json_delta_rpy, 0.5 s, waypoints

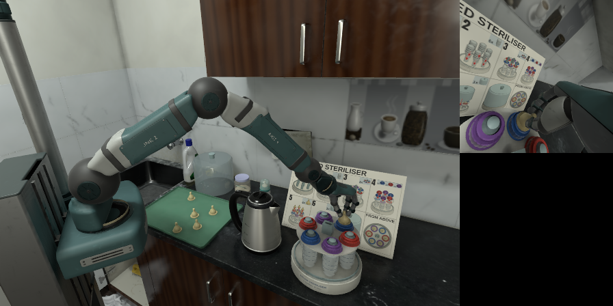R 759 -119 215, 15 -3 -99, 97 -19 16, 8, tips 15 35 125, 24 58 126, 7 59 126. Base. Camera 164 -662 752, 33 86 -38, 92 -38 -7

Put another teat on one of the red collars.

{"arm": {"position": {"x": 0.2, "y": 0.0, "z": 3.4}, "rotation": {"roll": 0.2, "pitch": 0.1, "yaw": 0.5}, "grip": 0.20, "thumb": {"thumb_x": -0.1, "thumb_y": -5.3, "thumb_z": -0.4}, "index": {"index_x": 0.0, "index_y": 5.7, "index_z": -0.2}, "middle": {"middle_x": 0.0, "middle_y": 6.0, "middle_z": 0.0}}}
